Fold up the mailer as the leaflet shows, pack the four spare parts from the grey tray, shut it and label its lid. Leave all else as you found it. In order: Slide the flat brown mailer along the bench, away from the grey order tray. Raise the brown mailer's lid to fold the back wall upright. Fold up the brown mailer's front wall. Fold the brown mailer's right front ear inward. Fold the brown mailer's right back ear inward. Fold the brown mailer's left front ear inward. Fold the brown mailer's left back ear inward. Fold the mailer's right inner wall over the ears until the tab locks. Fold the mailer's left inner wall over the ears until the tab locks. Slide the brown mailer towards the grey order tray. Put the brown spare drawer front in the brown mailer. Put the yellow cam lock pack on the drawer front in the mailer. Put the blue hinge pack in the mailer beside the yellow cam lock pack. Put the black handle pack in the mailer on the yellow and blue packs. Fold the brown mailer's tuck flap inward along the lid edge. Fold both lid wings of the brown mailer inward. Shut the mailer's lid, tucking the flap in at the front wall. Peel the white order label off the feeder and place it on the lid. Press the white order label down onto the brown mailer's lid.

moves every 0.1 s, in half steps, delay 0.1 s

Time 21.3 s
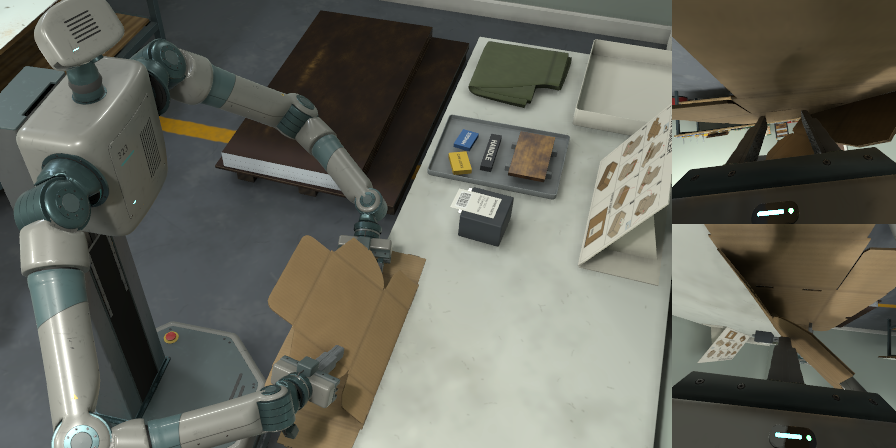C545 R485850502544544579413500549000e375810428 L495871547484541410598499482064e456823674

R573446475
R590446471
R601456467
R605468462
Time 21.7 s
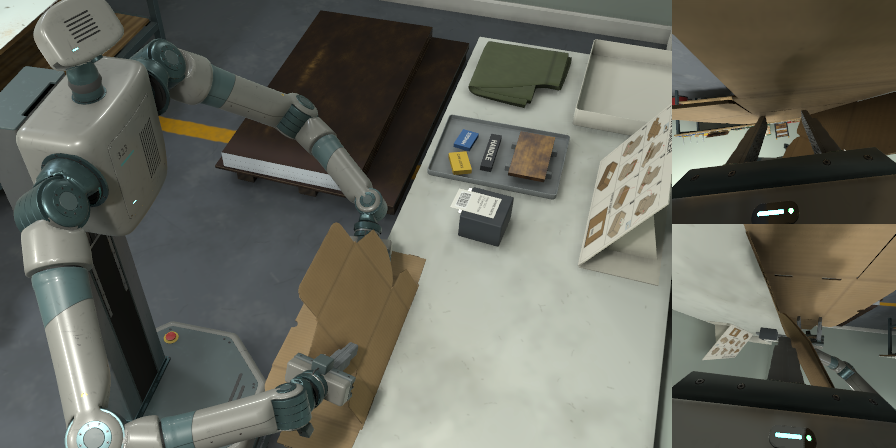C545 R497842497543544579412500548000e386808430 L494871547484541410598500482064e456823674

R595488431502502500500
R576506396502506498500
R532518366
R487524354499502496500e496486489
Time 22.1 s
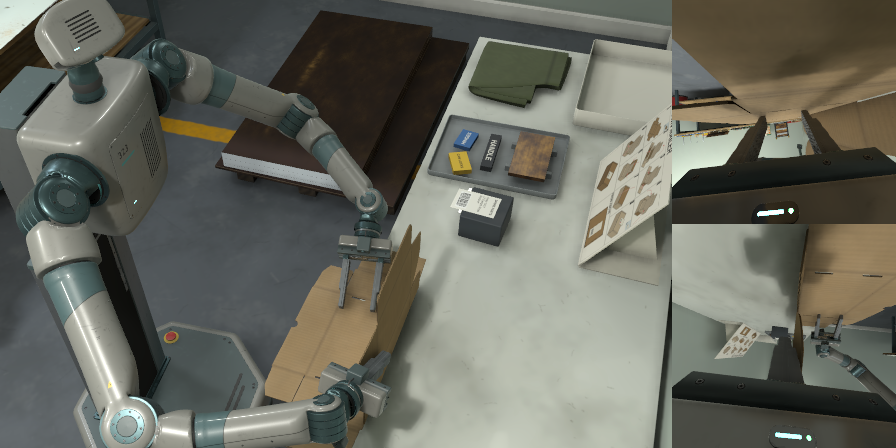C545 R512840484544543579413499549000e398807434 L495871547484540410598500482064e456823674

R444526365485490484500e467482472
R418530390470478469500e445484463 L493526505509502496500
R396532452456468458500 L493512503515518481500
R384534517451462454500 L494496501521538462500e554452477
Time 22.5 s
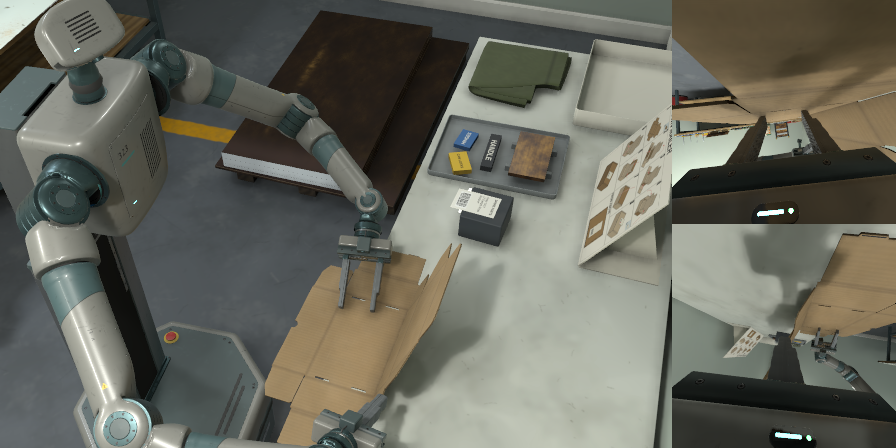C545 R503845463544546577411514542000e389804429 L494871547483541410598499481064e457822674

R372536568449460454500 L494480499524554446500
R369534590449460452500 L497462495524562438500
R374532607449460452500 L498450489522566437500
R383530622450458450500 L500450484522566437500
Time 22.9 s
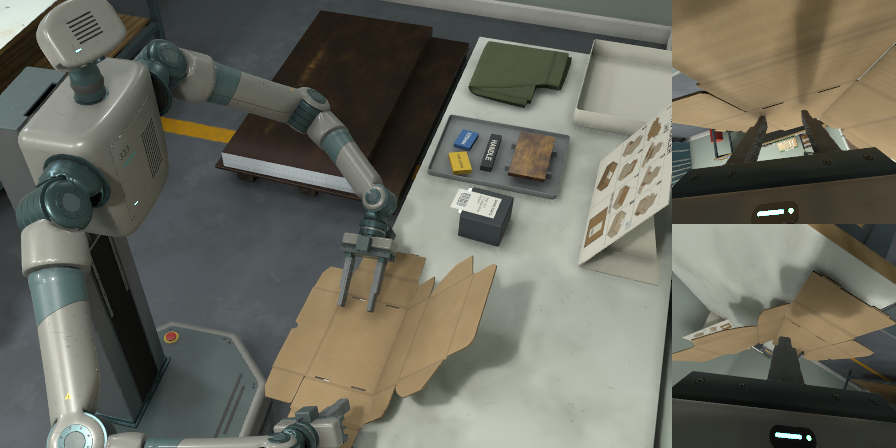C545 R483851473541557571412546513000e367803422 L494868546473558423584475452064e468811668

R394530634449458452500 L506466475522566437500
R404532638449458452500 L514484464522566437500
R410532640449460452500 L519498459522566437500e555442401
R412530640451460452500 L522506458522564439500e547446400
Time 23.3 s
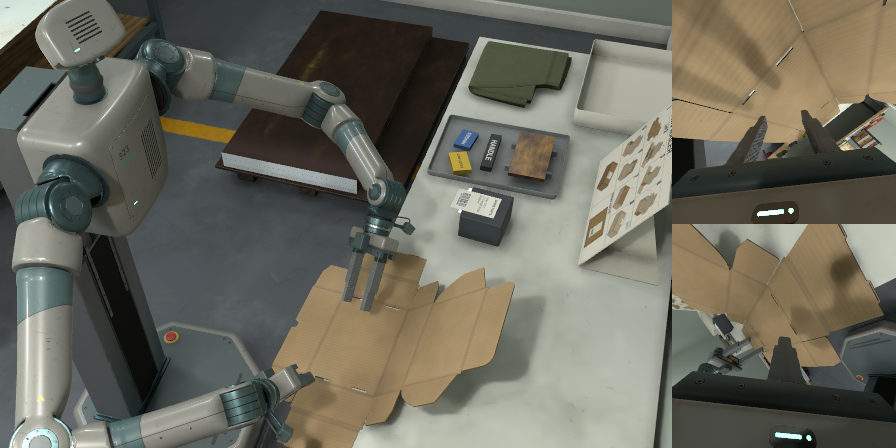C545 R465857495542567561430567476000e358802421 L495863541472576442547458422064e478801655

R412528640452458450500e479574540 L522510458520564439500e540450404
R414528639450458450500e479600559 L522512458520564439500
R430552620450460450500e476610571 L522512458520564437500
R455582592450462450500e476600572 L522512458522564437500
